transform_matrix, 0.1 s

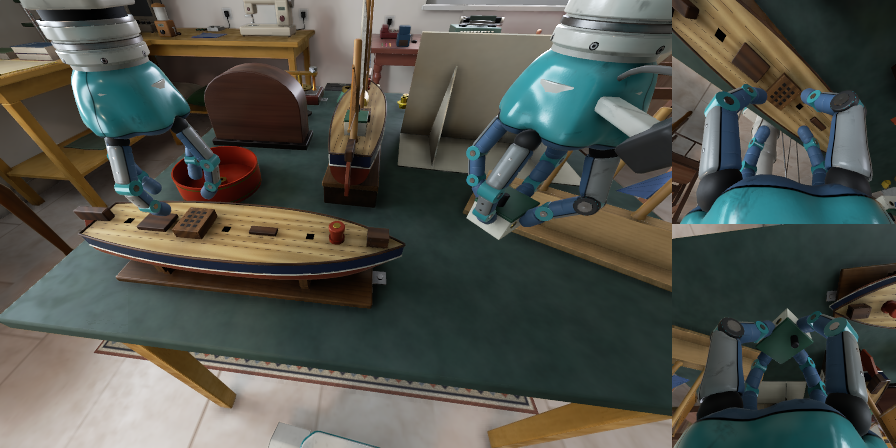R 380 -108 162, 1 1 -100, 71 71 1, 31, tips 0 -22 120, 27 0 121, 0 22 121, -26 0 121. L 355 249 146, 0 0 -100, 100 8 0, 53, tips 0 33 123, 33 0 123, 0 -34 123, -33 0 123. Base. Head 12 44. Camera 157 17 319, 70 15 -70, 21 -98 0
right matrix: -0.705 0.709 0.009 0.380 0.709 0.705 0.006 -0.108 -0.002 0.011 -1.000 0.162; gripper: 0.031; thumb: 0.000 -0.022 0.120; index: 0.027 0.000 0.121; middle: 0.000 0.022 0.121; ring: -0.026 0.000 0.121
left matrix: -0.082 0.997 0.004 0.355 0.997 0.082 -0.001 0.249 -0.001 0.004 -1.000 0.146; gripper: 0.053; thumb: 0.000 0.033 0.123; index: 0.033 0.000 0.123; middle: 0.000 -0.034 0.123; ring: -0.033 0.000 0.123
base: 0.000 0.000 0.000
head: 0.210 0.768

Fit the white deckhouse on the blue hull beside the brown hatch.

right matrix: -0.705 0.709 0.009 0.381 0.709 0.705 0.006 -0.108 -0.002 0.011 -1.000 0.161; gripper: 0.016; thumb: 0.000 0.004 0.103; index: -0.014 -0.002 0.092; middle: 0.000 -0.014 0.095; ring: 0.015 -0.002 0.092
left matrix: -0.082 0.997 0.004 0.357 0.997 0.082 -0.001 0.249 -0.001 0.004 -1.000 0.145; middle: 0.000 -0.034 0.124
base: -0.006 0.001 -0.010
